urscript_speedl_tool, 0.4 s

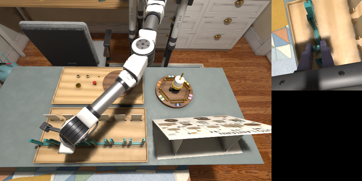R -281 609 108, -49 87 1, -1 -2 100, 17. Base. Camera 1509, 2 86 51, 100 -2 0

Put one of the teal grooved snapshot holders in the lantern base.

speedl(in_tool([0.002, 0.000, -0.004, 0.00, 0.00, 0.00]), a=5)
rq_move(255)
set_base([0.000, 0.000, 0.000])
